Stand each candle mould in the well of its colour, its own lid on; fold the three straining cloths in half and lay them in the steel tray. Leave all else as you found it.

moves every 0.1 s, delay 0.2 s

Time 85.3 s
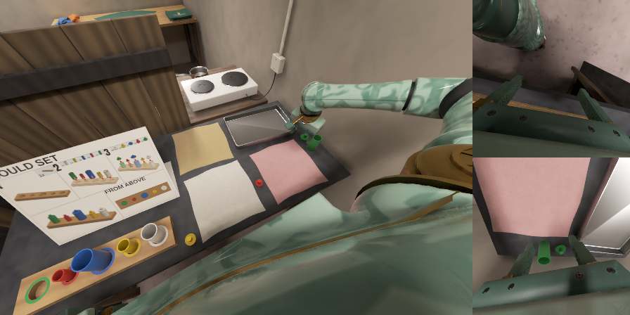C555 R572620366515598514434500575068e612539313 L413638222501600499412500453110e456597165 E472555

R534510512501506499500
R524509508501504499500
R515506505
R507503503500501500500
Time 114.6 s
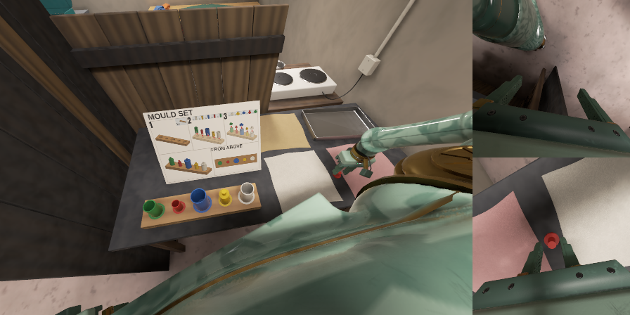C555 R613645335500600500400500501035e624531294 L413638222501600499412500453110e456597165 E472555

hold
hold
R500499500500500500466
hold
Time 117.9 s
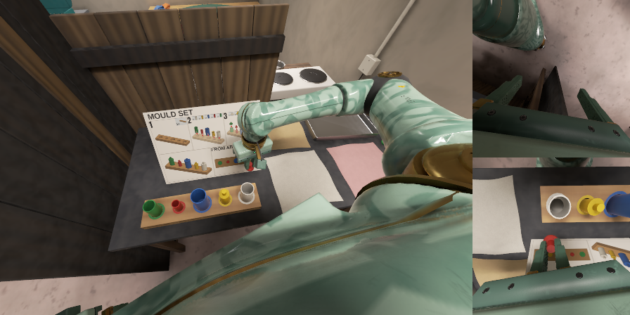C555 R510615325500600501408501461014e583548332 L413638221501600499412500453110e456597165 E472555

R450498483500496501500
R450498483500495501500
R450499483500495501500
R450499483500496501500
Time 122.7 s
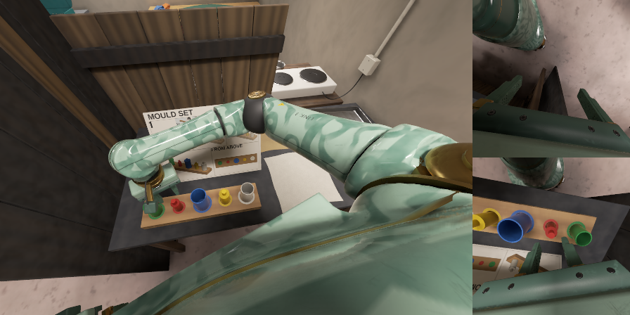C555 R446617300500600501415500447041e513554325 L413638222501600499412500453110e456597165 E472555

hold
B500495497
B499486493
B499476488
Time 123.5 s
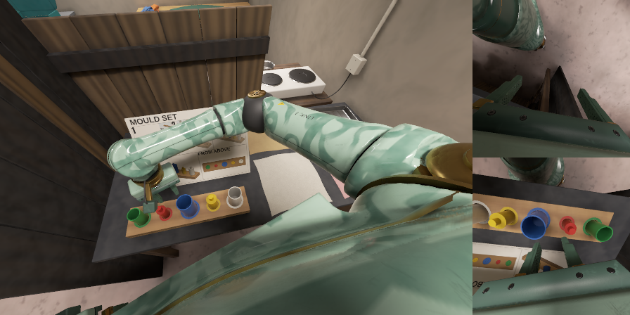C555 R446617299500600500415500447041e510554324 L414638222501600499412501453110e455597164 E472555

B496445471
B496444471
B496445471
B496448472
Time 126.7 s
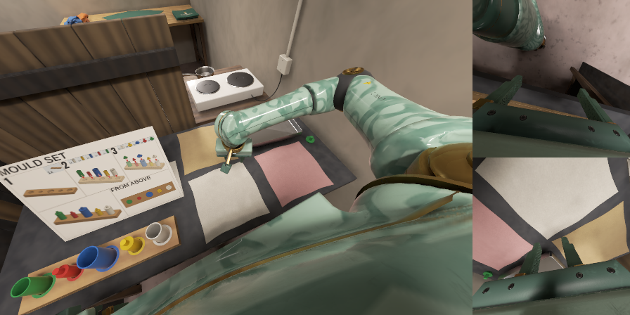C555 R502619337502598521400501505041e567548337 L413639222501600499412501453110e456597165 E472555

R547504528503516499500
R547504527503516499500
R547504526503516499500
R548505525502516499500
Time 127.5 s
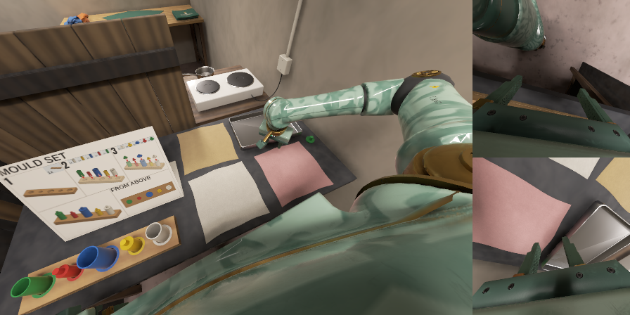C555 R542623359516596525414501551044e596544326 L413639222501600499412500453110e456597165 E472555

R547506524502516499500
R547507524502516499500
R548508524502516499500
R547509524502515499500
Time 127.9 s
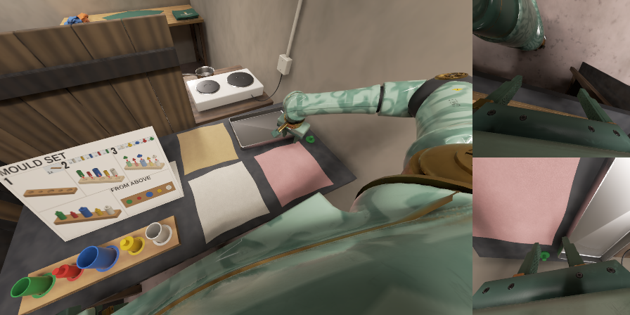C555 R563626370523595522429501570044e603543321 L413639222501600499412500453110e456597165 E472555

R547511524502514499500
R544513523502513499500
R537515520501509499500e493504506
R528515516501505500500
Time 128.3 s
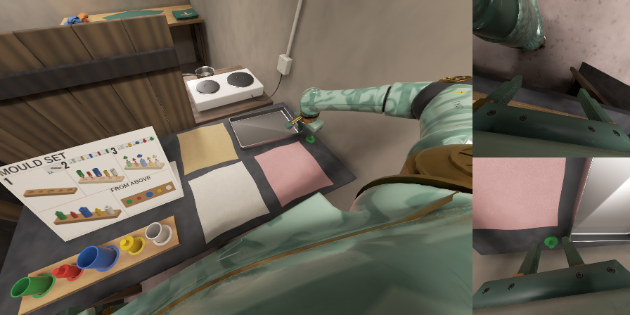C555 R583630380528594518446500584044e605543319 L413639222501600499412500453110e456597165 E472555

R519512512501503500500
R513508507
R506504503500501500500
hold
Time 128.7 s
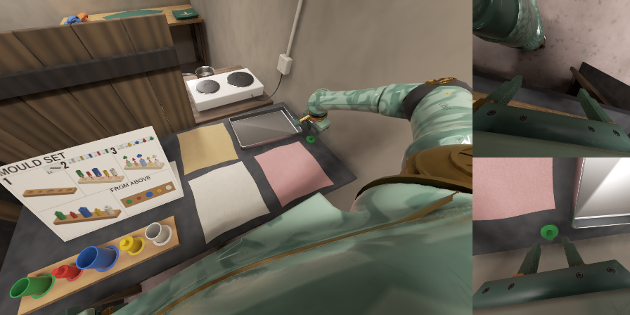C555 R595636386530594516453500588044e602545321 L413638222501600499412500453110e456597165 E472555

hold
hold
R502508501500499500496
R504517502501499500490
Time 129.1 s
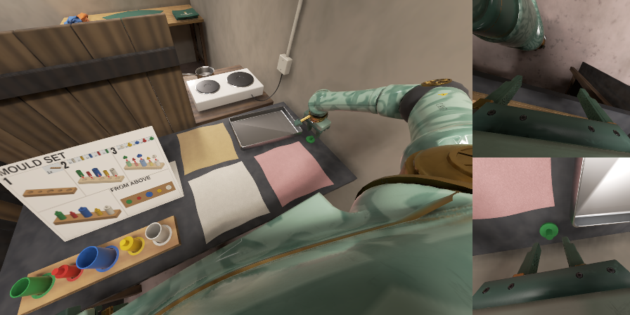C555 R596637386530594516454500589044e602546321 L413638222501600499412500453110e456597165 E472555

R503521502
R501520501
R501512500
R500504500
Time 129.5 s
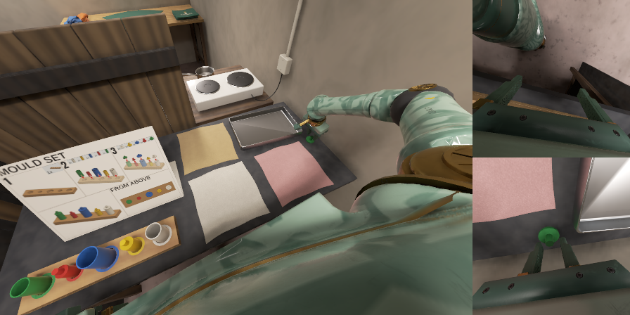C555 R597644387530594516453500588034e599549322 L413638221501600499412500453110e456597165 E472555

hold
hold
R500499499500500499466
hold
hold
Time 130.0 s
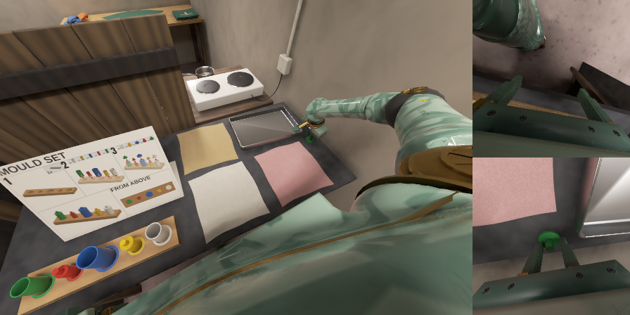C555 R597646387530594517453499588034e598551323 L413638222501600499412500453110e456597165 E472555

hold
hold
hold
R498491500
R496481499
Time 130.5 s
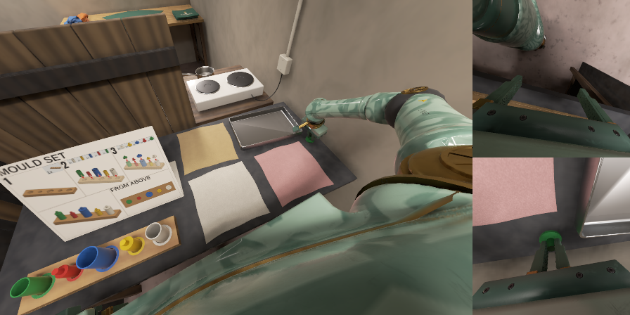C555 R597646387531594517453500588014e598551323 L413638222501600499412500453110e456597165 E472555

R491471495500499501500
R483467490499497501500
R471470484499494500500
R461476478499492500500
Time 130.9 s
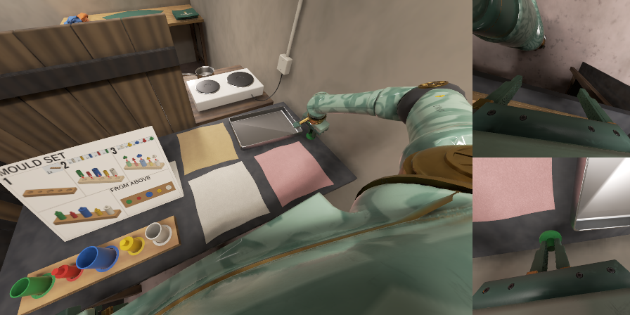C555 R594637386530594517452499588014e601547321 L413638221501600499412500453110e456597165 E472555

R456482475499489500500
R454485475499487500500
R453488475500485500500
R453490476500483500500e495497505
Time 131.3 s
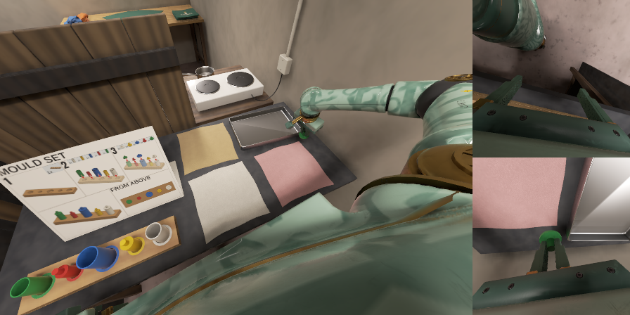C555 R578627377527594521440500580014e606542318 L413638222501600499412500453110e456597165 E472555

R454492477499482500500
R456492478499483500500
R458493479500483500500
R459493480500483500500
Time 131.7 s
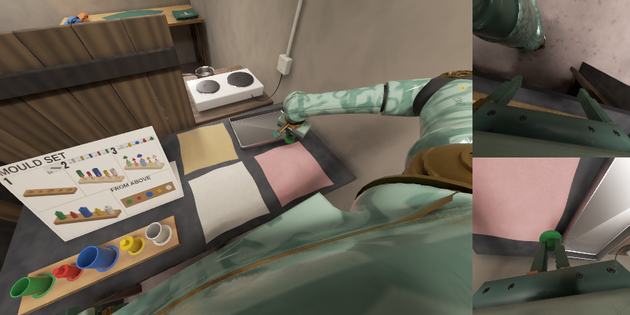C555 R558623367522594527422500563014e604541320 L413638222501600499412500453110e456597165 E472555

R460494480499483500500
R459494480499483500500
R459494479500482500500
R459493479500482500500e479503513
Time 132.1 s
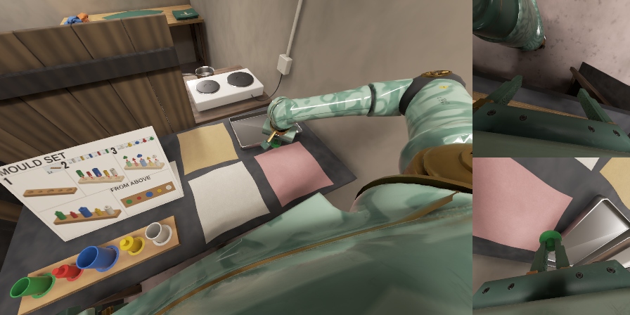C555 R541620359514594531409500541014e599543324 L413638222501600499412500453110e456597165 E472555

R458493478500483500500e475502514
R456494477500483501500e471503514
R455494476500483501500e468506513
R453494474500483500500e464505514
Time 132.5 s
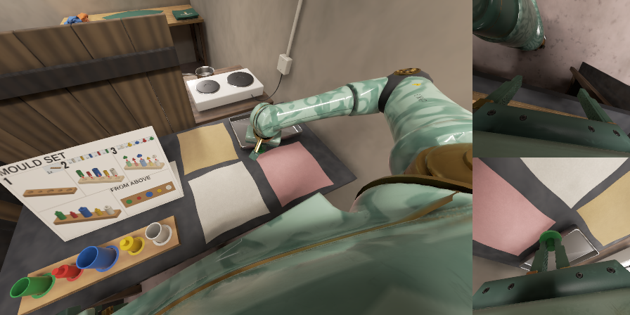C555 R522618350506594534401500517014e589545330 L413638222501600499412500453110e456597165 E472555

R452494473500484500500e459505513
R452494472500485500500
R453494471499486500500
R454495471500486500500
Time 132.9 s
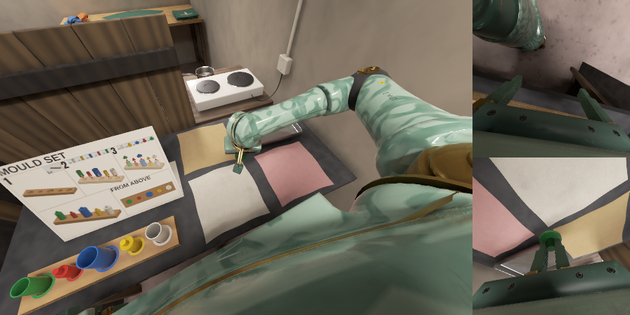C555 R502615339498594535400500492014e574547335 L413638222501600499412500453110e456597165 E472555

R454495471500487501500
R454495470500488501500
R454495470500489501500
R454496470500488500500
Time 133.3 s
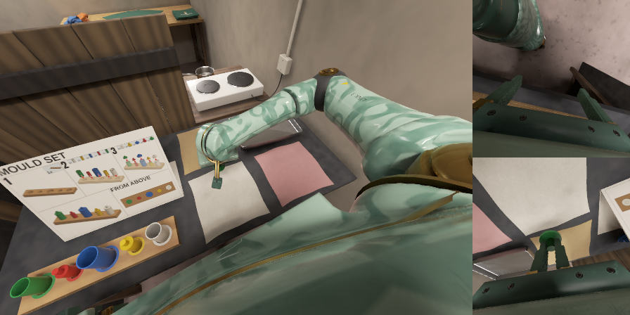C555 R482613326491594533404500473014e554549338 L413638222501600499412500453110e456597165 E472555

R454496470500488500500
R455495470499488501500
R461496474499490501500
R469497479500492501500
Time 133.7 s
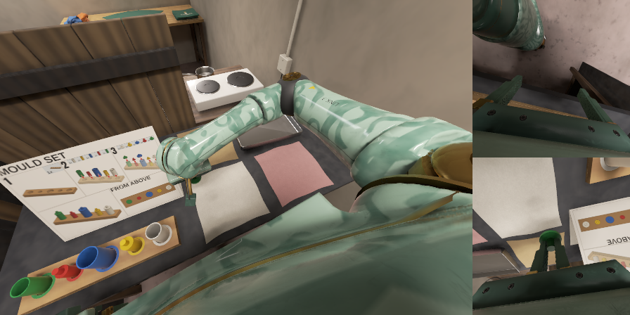C555 R462612314486594531410501457014e533550335 L413638222501600499412500453110e456597165 E472555

R477497485500494501500
R485498490500496501500
R493499495500498500500
R498500499500499500500
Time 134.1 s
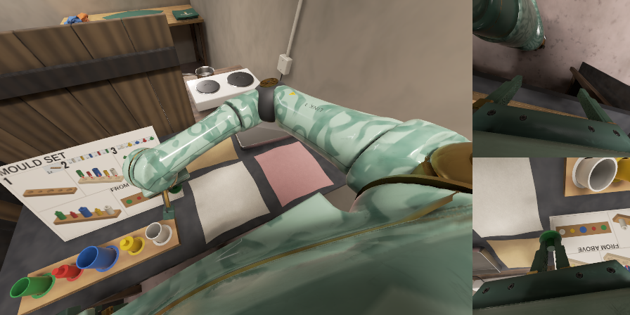C555 R450610306482594529415500447014e520550330 L413638222501600499412500453110e456597165 E472555

hold
hold
hold
hold
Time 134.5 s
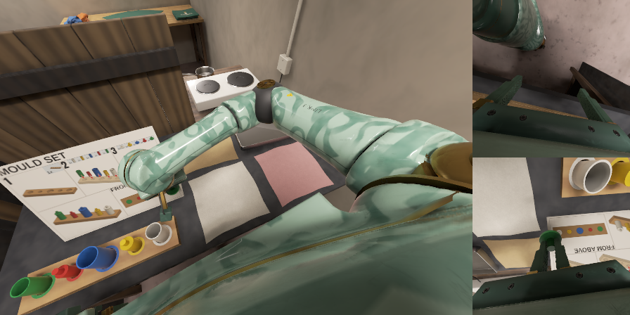C555 R448610305481594529416500446014e518551329 L413638222501600499412500453110e456597165 E472555

R501499500
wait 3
B501500503
B503502511
B505504524
B507506537
B510509548
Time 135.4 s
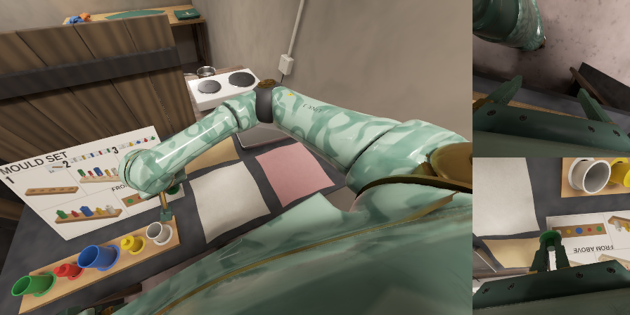C555 R448610305481594529416500446014e518550329 L413638222501600499412500453110e455597165 E472555

B512511558
B514512566
B515513572
B516514576
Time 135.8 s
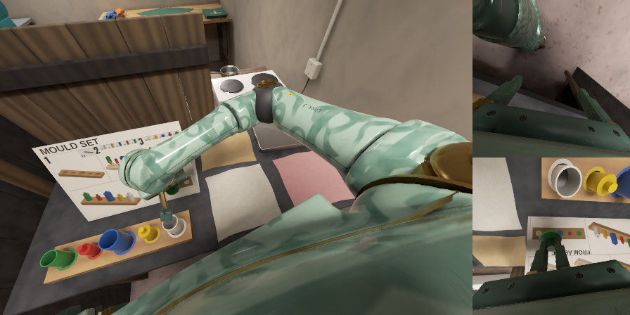C555 R448610305481594529416500446014e518550329 L413638221501600499412500453110e456597165 E472555

B516515578
B516515577
B515514573
B514512567
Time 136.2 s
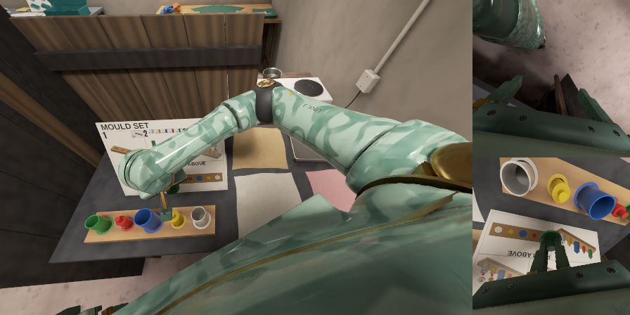C555 R448610305481594529416500446014e518550329 L413638221501600499412500453110e456597165 E472555

B513511560
B511509551
B508507540
B506505527
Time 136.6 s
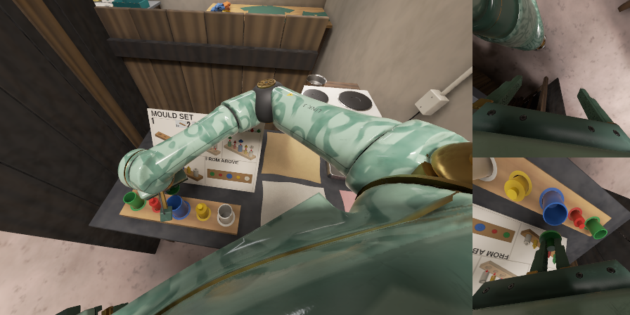C555 R448610305482594529416500446014e518550329 L413638222501600499412500453110e456597165 E472555

B503503514
R501500500
hold
hold
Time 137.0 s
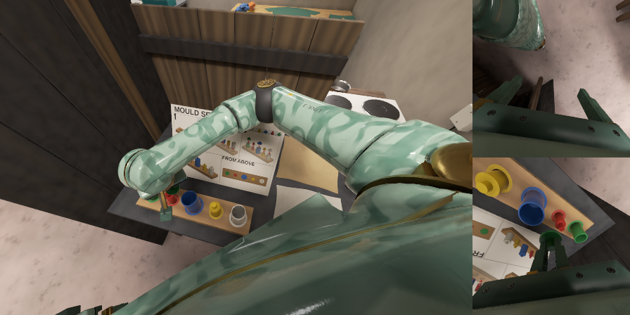C555 R449610305482594529416500446014e518550329 L414638222501600499412501453110e456597165 E472555

hold
R499500500
R492499502
R482499503
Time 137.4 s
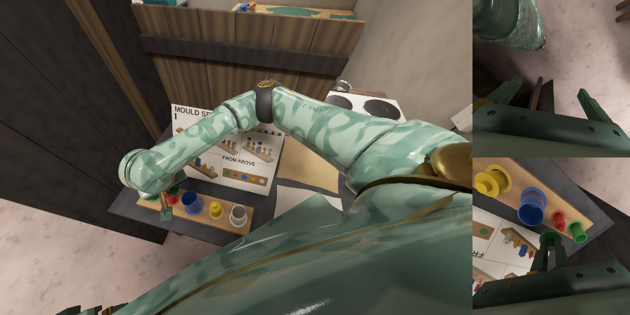C555 R449611305481594529416500446014e518551329 L413638222501600499412500453110e456597165 E472555

R471500505
R463500507
R459500509501500501500
R460503509
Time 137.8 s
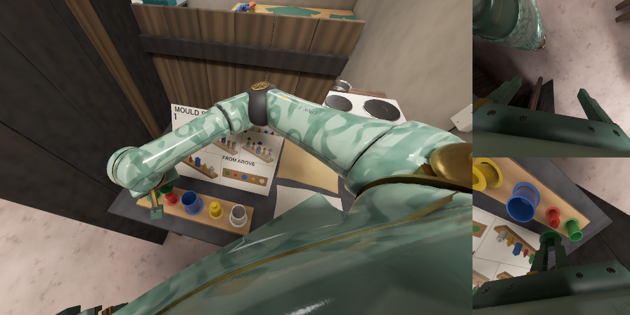C555 R441611307482594529416501446014e513551326 L413638222501600499412500453110e456597165 E472555

R465513508
R472522506
R483521504
R493516502
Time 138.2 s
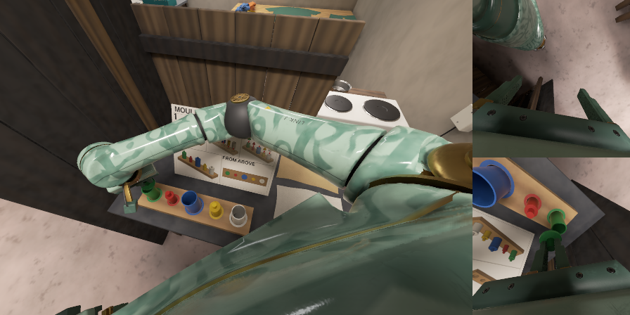C555 R425613310483594529416501446014e503553317 L413638222501600499412500453110e456597165 E472555

R498508501
R500502500
hold
hold
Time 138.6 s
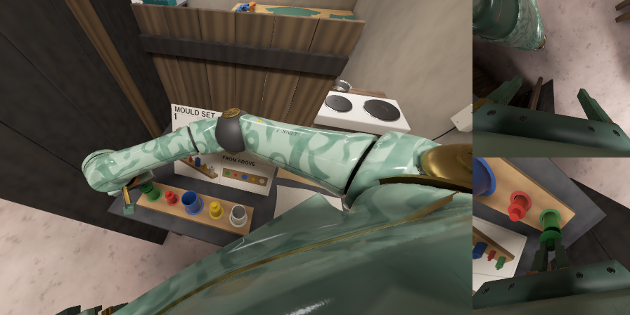C555 R420621312482594529416501446014e499557312 L413638222501600499412500453110e456597165 E472555

hold
hold
hold
R499499499
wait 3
R498502501
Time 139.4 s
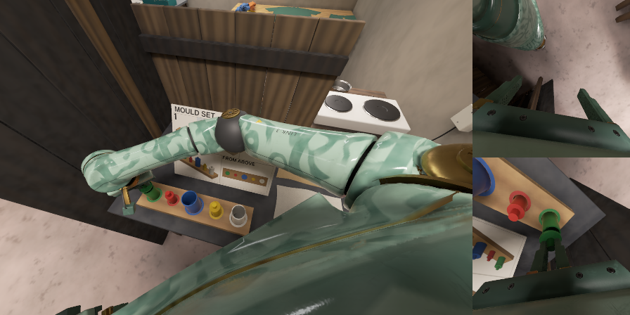C555 R420621311482594529416500446014e499557312 L413638222501600499412500453110e456597165 E472555

R496504502
R496505502
R498505501500500501500
R499505500
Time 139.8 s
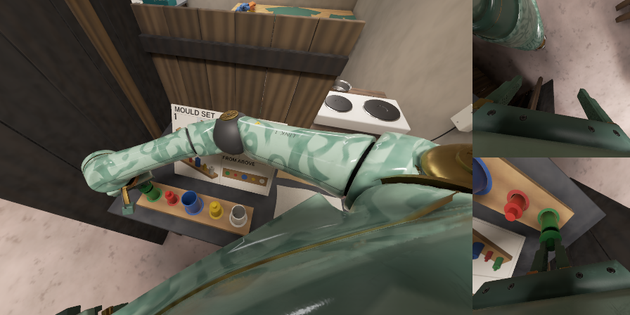C555 R419622312482594529416501446014e499557311 L413638222501600499412500453110e456597165 E472555

R500504500
R500504500
R500504500
R501505499
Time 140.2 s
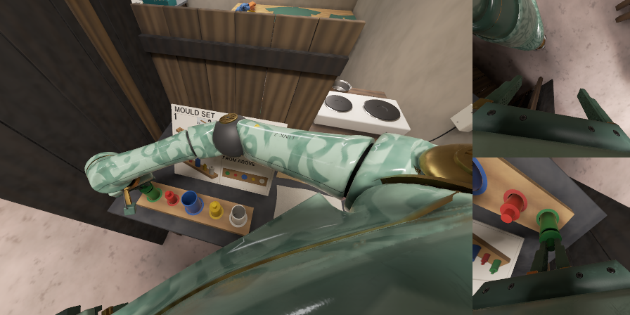C555 R419624312481594529416500446014e498558310 L413638222501600499412500453110e456597165 E472555

R501505499
R500504500
R500502500
hold
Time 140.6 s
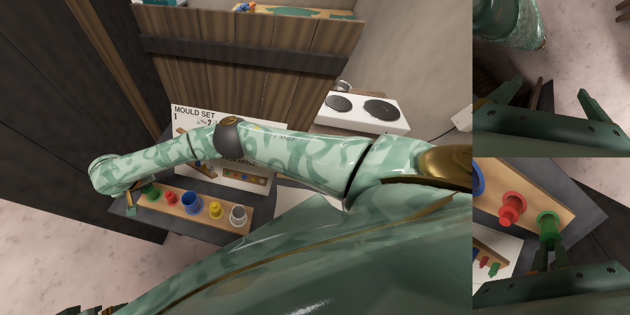C555 R419626312481594529416500446014e498560310 L413638222501600499412500453110e456597165 E472555

hold
R500504500
R500506500
hold
hold
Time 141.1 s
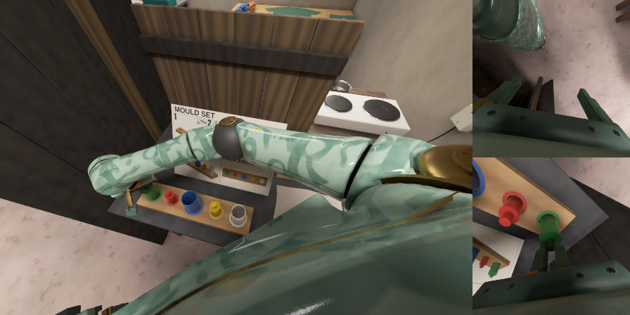C555 R419626312481594530416500446014e498560309 L413638222501600499412500453110e456597165 E472555

R500504501
R500502500
R500501500
R500501500500500500512
R500500500
